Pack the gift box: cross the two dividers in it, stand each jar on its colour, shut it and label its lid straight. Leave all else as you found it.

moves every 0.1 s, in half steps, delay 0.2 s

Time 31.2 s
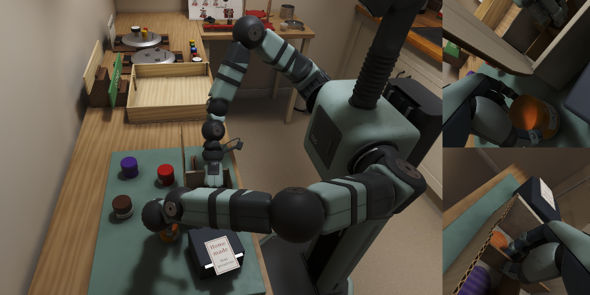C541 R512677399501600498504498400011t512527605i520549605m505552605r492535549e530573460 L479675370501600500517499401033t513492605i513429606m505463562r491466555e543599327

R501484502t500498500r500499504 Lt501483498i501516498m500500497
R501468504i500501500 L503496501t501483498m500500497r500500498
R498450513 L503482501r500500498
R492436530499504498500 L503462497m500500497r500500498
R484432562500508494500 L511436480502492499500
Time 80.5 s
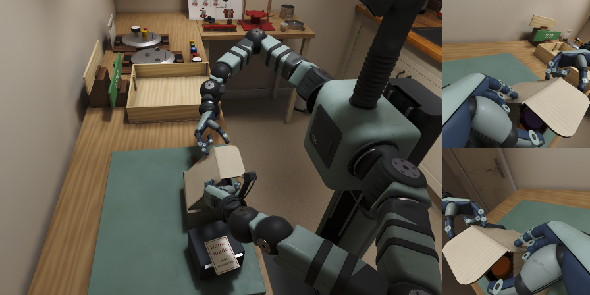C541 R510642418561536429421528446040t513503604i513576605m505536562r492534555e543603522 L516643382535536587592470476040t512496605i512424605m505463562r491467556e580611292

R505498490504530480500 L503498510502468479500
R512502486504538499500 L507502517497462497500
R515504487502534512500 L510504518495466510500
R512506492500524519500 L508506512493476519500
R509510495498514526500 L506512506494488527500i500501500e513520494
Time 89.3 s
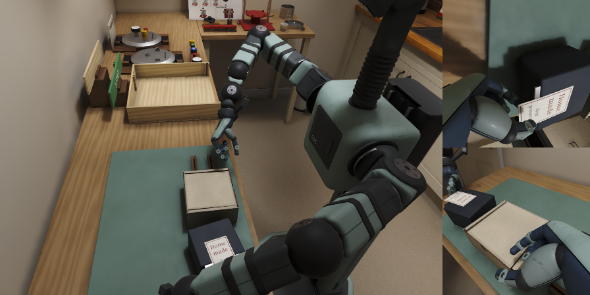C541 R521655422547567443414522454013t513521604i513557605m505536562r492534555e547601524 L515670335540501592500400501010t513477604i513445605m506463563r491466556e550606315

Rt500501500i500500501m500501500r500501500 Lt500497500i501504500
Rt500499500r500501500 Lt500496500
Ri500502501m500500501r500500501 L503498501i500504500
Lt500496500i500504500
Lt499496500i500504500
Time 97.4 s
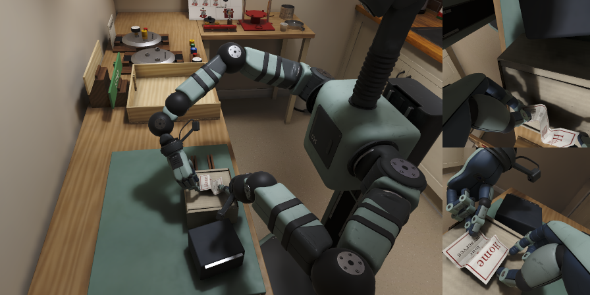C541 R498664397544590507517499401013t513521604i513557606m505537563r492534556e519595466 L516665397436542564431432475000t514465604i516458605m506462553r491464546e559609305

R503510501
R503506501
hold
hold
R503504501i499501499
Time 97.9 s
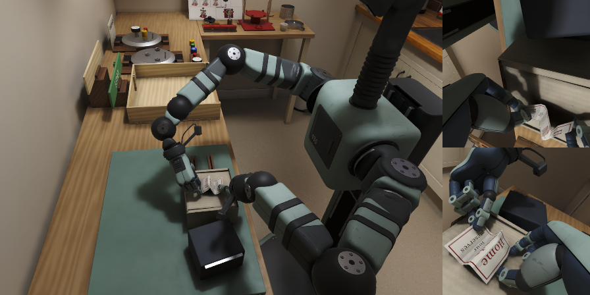C541 R498666397544590507517499401013t513521604i513557606m505537563r492534556e519596466 L516665397436542564431432475000t514465604i516458605m506462553r491464546e559609305

R505494503
R509486503t499501501
R529482506
R547490508t500505499i501496499m500500499r500500499e503492530
R538504507t501510497i502491498m500500497r500500497e501502523
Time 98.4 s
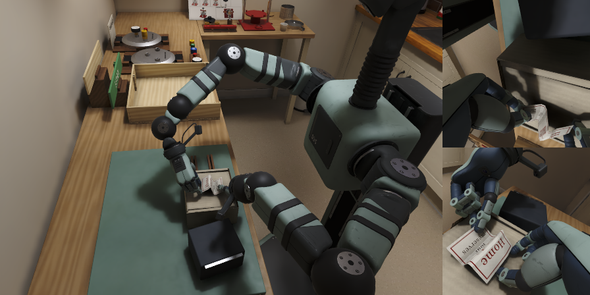C541 R499665397544590507517500401014t513521605i512558605m505537563r492534556e519594468 L516665397436542564431432475000t514465604i516458605m506462553r491464546e559609305

R518516505t500499500i500501501m499500500r500500499
R505518503m500500501r500500501
R503512501
hold
Rt499496500
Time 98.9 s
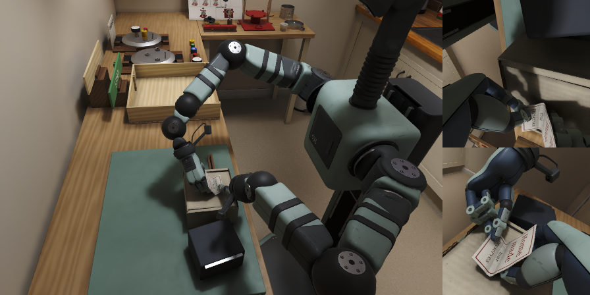C541 R505666398544590507517499401010t514524604i513556605m505536562r492534555e519594471 L516665397436542564431432475000t514465604i516458605m506462553r491464546e559609305

hold
Rt498495500
Rt498495501
Ri499503500
L501500502
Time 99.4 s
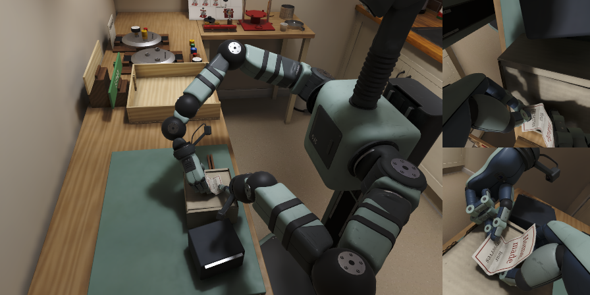C541 R505666398544590507517499401011t513522604i513556605m505537562r492534556e519595471 L516665397436542564431432475000t514465604i516458605m506462553r491464546e559609305

Rt498495501 L499500503
Ri499502501
L501498502
Rt497495501
Rt497495501
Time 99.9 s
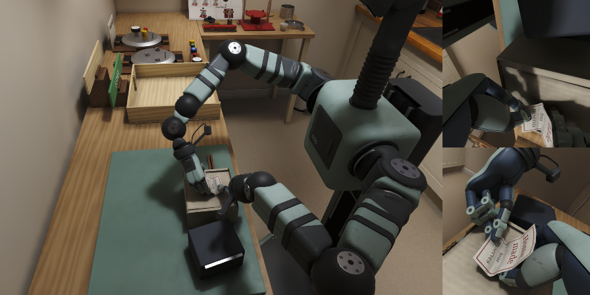C541 R505666398544590507517499401013t513522604i512557605m505537562r492534556e519594471 L516665397436542564431432475000t514465604i516458605m506462553r491464546e559609305

L503496501
L503492501
L501490502
L501488502
L501490502
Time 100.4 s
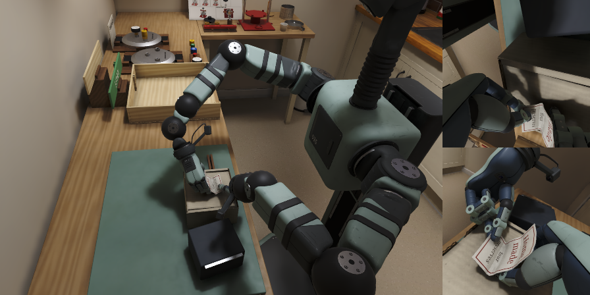C541 R505666398544590507517499401013t513521605i512557606m505537562r492534556e519594471 L516664397436542564431432475000t514465604i516458605m506462553r491464546e559608305

Rt497495500i500503500
hold
hold
Ri500502500
R499500503 L500492500499500503500
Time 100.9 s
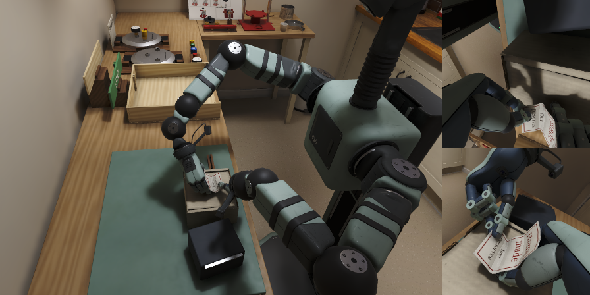C541 R505666398544590507517499401014t513521604i513558605m505537562r492534556e519594471 L516663397436542564431432475000t514465604i516458605m506462553r491464546e559608305

R494488502 L500480500500500506500
R490476501 L498470501499500509500
R491468499t500501500i500498500 L499466503499500511500
R487468500t502504500 L499464503497500511500
R479470498 L499462503498500513500e504488499
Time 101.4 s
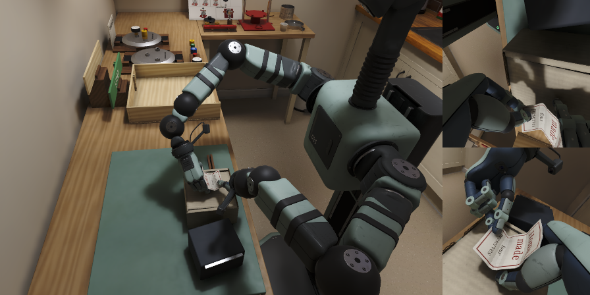C541 R503663398544590507517499401019t510517605i513560605m505537562r492534556e520593470 L515659397434540564434429476000t514465604i516458605m506462553r491464546e561605304

R470472497 L499460503498500513500t504488495e504490499
R467474496 L496460501498500513500
R467478496 L496466501499500509500
R465484496 L501482502499500504500
R463490495 L503492501
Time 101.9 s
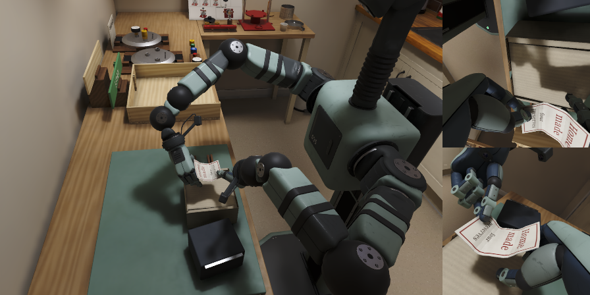C541 R496656397544590507517500401014t512521605i513558605m505537562r492534556e520592465 L513649397430533563443421477000t514465604i516458605m506462553r491464546e562601304

R461492495
R470496497
hold
R501498502
hold
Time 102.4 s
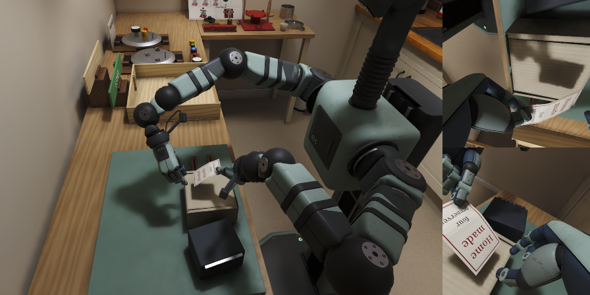C541 R487654395544589507517500401014t512521605i513558605m505537562r492534556e519597457 L513647397430532563443421477000t514465604i516458605m506462553r491464546e562601304

hold
R503500501 L501500502
L501502502
R507504502 L503514501
R509506503 L507526502502498499500
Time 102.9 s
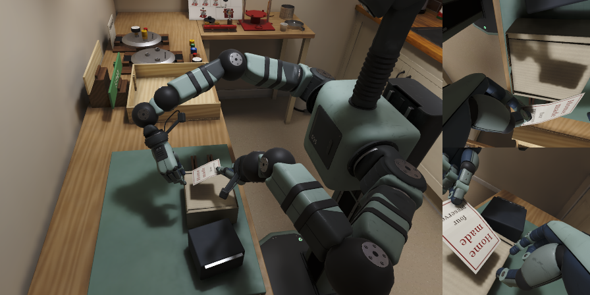C541 R487654395544590507517500401014t512521605i513558605m505537562r492534556e519596457 L513647397430532563443421477000t514465604i516458605m506462553r491464546e562601304

R511506503 L507534502
R511506503 L507534502502498499500
R511506503 L506536500502498499500
R511508503 L506532500502498499500
R514508504 L504526501
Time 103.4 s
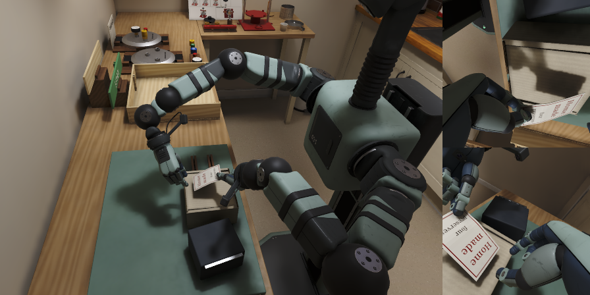C541 R489656395544590507517500401014t512521605i513558605m505537562r492534556e519596459 L514655397429532563443422475000t514465604i516458605m506462553r491464546e562605303

R516508505 L503518503499500498500
R521508506 L503518503501500491500
R525512505 L505522503503500482500
R525512505 L505524503503500476500
R523514506 L504522501504500478500
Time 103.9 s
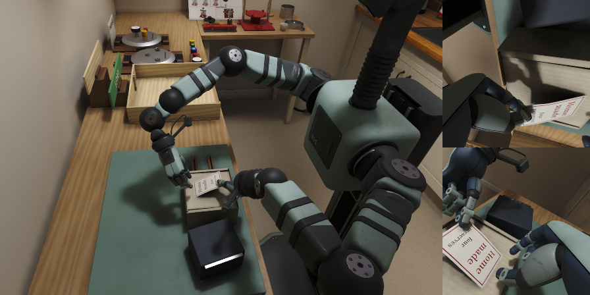C541 R493659396544590507517500401014t512521605i513558605m505537562r492534556e519595463 L515661397430534563440425474000t514465604i516458605m506462553r491464546e561609304

R520518504 L504512501502500487500
R520524504
R516526503
R511524503
R504516501
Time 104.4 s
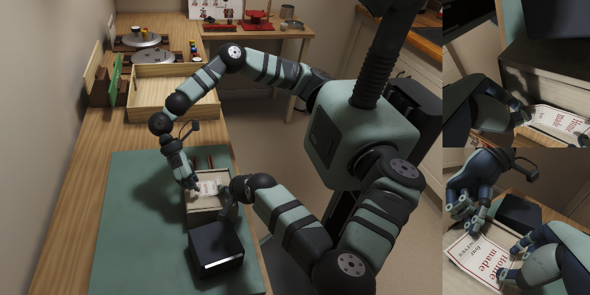C541 R497664397544590507517499401014t512521605i513558605m505537562r492534556e519596466 L516665397435542563431433472000t514466604i516458605m506462553r491464546e560610304

R503510501
hold
hold
L501500502
R504506501
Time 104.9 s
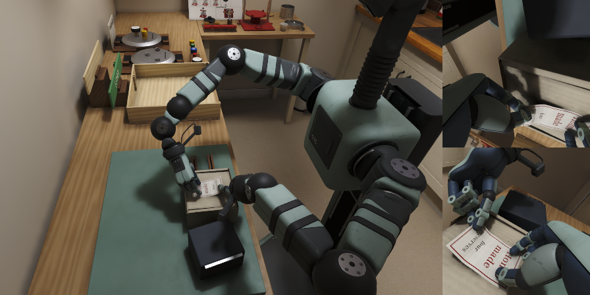C541 R498666397544590507517499401014t514521605i513558605m505537562r492534556e519596466 L516665397435542563431433472000t514466604i516458605m506462553r491464546e560610304

R507496502t498501500
R511486503
R529484506
R545490509
R538504509t501500500
